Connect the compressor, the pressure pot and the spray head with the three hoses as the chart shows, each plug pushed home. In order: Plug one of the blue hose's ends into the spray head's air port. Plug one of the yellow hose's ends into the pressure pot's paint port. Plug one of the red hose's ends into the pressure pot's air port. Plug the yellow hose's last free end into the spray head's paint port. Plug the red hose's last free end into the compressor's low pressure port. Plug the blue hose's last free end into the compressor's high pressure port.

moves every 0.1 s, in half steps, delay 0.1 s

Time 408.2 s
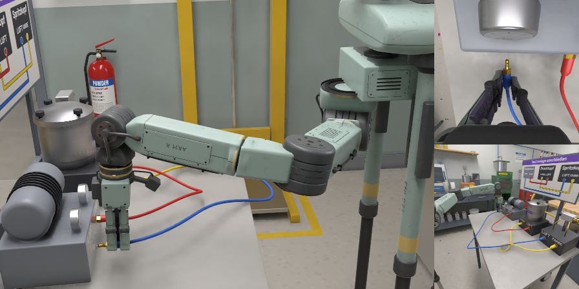C523 R444648483493600499488500599015e537604472

R469500498500502500500
R472500496
R473498499
R473500499
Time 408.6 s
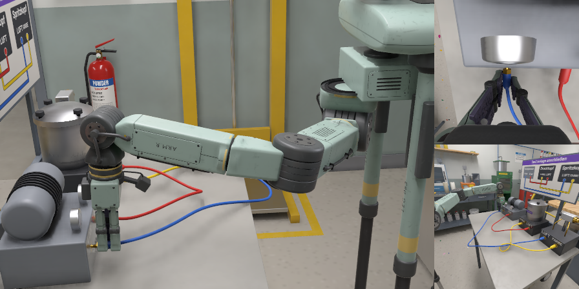C523 R439648482494600499489500599015e531604474

R480500498
hold
hold
hold
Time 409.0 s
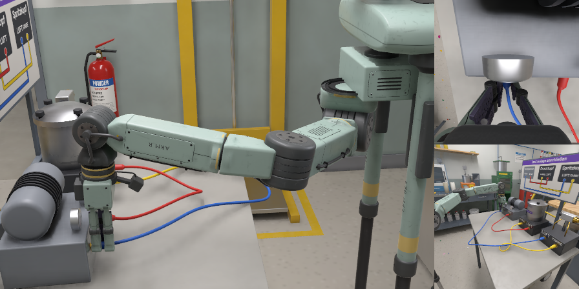C523 R437648482495600499489500599015e528604476

hold
R498500501
R504500501
R506498502
hold
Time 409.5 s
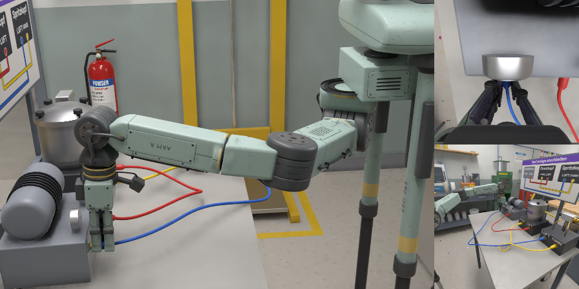C523 R437648482493600499489500599015e529604476

hold
R504498501502500501525
hold
hold
R502500501
